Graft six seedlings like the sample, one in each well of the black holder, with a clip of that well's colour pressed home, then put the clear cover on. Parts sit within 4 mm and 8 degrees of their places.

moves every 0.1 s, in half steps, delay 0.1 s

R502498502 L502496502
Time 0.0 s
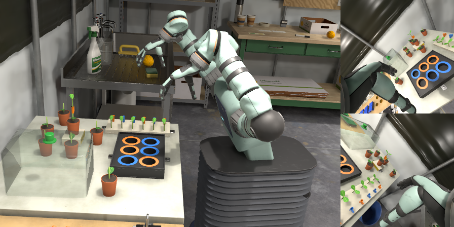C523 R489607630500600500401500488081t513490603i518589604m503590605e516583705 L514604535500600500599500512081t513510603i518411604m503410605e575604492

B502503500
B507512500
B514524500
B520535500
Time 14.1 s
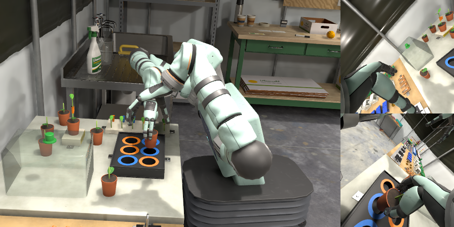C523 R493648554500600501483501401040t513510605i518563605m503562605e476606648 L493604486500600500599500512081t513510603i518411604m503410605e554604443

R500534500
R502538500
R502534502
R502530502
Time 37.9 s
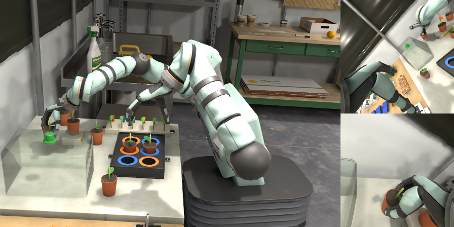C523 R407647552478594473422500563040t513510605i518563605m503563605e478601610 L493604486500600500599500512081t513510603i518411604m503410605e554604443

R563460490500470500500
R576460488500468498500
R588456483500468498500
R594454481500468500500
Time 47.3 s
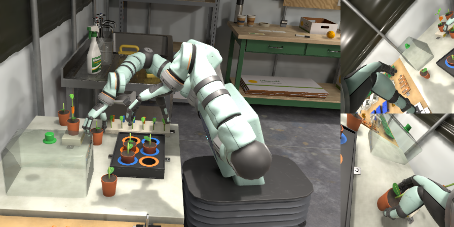C523 R441661578500600500423500436045t513509605i518569606m504564606e482610664 L493604486500600500599500512081t513510603i518411604m503410605e554604443

Ri500495500m500500499
Ri500495500
Ri500494500
Rt500501500i500498500m500499500
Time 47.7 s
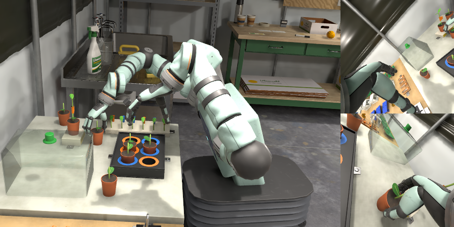C523 R441661578500600500423500436044t513507605i518564606m504563605e482610664 L493604486500600500599500512081t513510603i518411604m503410605e554604443

Rt500506500i500496499m500498500
Rt500511499i500495498m500496499
Rt501513499i500493498
Ri500492499m500496500
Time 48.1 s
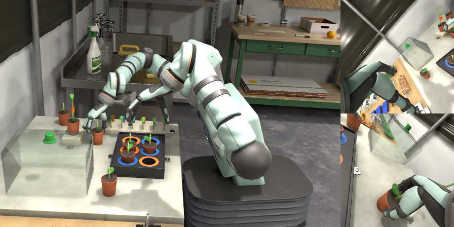C523 R441661578500600500423500436041t513508605i518563605m503561605e482610664 L493604486500600500599500512081t513510603i518411604m503410605e554604443

Rt501512499
Rm500496499
hold
Rt500510499i499493499
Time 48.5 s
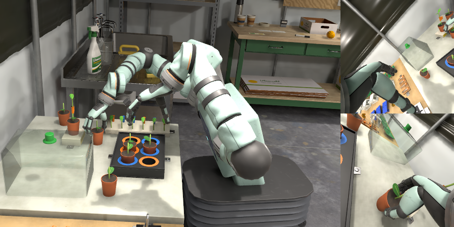C523 R441661578500600500423500436040t513509605i518563606m503561605e482610664 L493604486500600500599500512081t513510603i518411604m503410605e554604443

Rt500508500i499494499m500497500
R504494500
R504476500
R504452498t501509499m500497499
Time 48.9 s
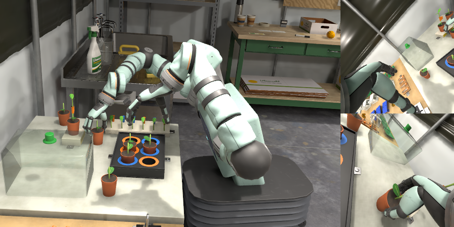C523 R441661578500600500423500436041t513508605i517562606m503561606e482610664 L493604486500600500599500512081t513510603i518411604m503410605e554604443

R517428488
R532414477500498500500
R543424468500486502500t500511499i500493499
R550444461500476500500t500512499i500492499
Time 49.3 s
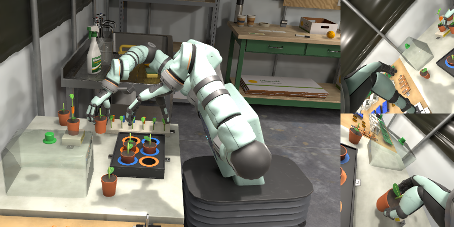C523 R445647576500600500424500435041t513508605i517563606m503561605e484603662 L493604487500600500599500512081t513510603i518411604m503410605e554604443

R561456452500470500500m501496499
R574460443500466500500
R583462436500466500500i500492498
R583464434498468500500
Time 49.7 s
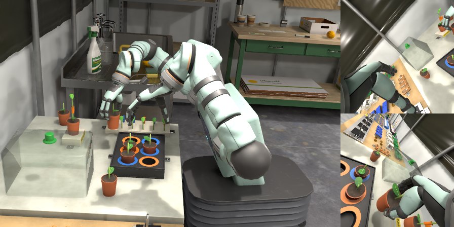C523 R460636563499600501442500418040t513508604i518562606m504561605e484598656 L493604486500600500599500512081t513510603i518411604m503410605e554604443

R583464434498468500500
R583468438500466498500
R574478443500466498500e491490447
R565490450498466500500e491498453
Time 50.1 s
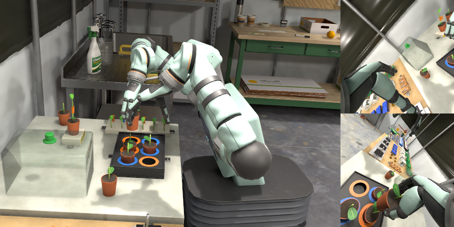C523 R478629548500600501465501406040t513508604i518562605m504561605e482594645 L493604486500600500599500512081t513510603i518411604m503410605e554604443

R561512454498472500500
R554534459498480500500
R541560470
R528576481
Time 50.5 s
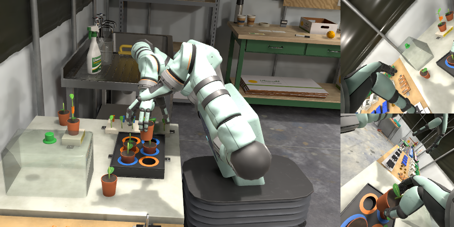C523 R489633539499600500482500402040t513508604i518562605m504561605e480594634 L493604486500600500599500512081t513510603i518411604m503410605e554604443

R515564493
R506542501
R502520502t501510499i499494499
R502504502t501509500i499495499m500497499
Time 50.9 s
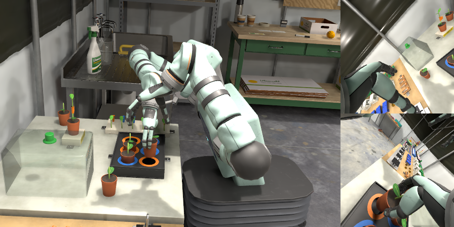C523 R493648536500600500483500402040t513508604i518562605m504561605e477599630 L493604486500600500599500512081t513510603i518411604m503410605e554604443

hold
hold
hold
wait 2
R500516500
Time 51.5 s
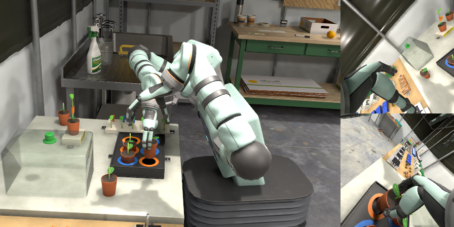C523 R493648536500600500483500402041t513508605i518562605m504561605e477599630 L493604486500600500599500512081t513510603i518411604m503410605e554604443

R498534500
R500538500
R502534502
R502530502
